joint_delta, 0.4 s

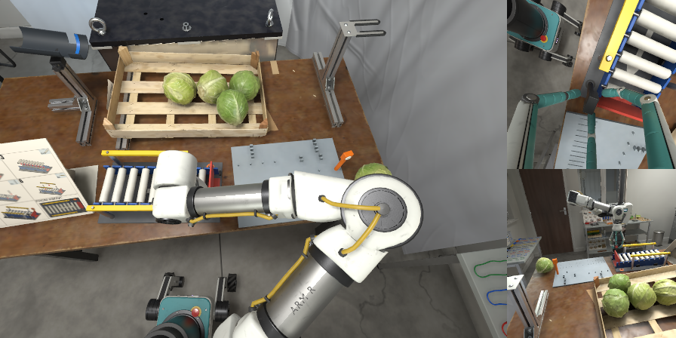R joints 129 44 -117 141 100 -71 97, 429 -118 120, 3 -1 -100, 99 -12 3, 44, tips 0 -29 199, 25 14 199, -25 14 199. Torso joints 253. Base. Camera 227 -263 868, 41 -2 -91, 3 -100 3

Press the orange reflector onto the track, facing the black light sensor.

R559594518445586416341501t500499500i500500500m499500500 T501
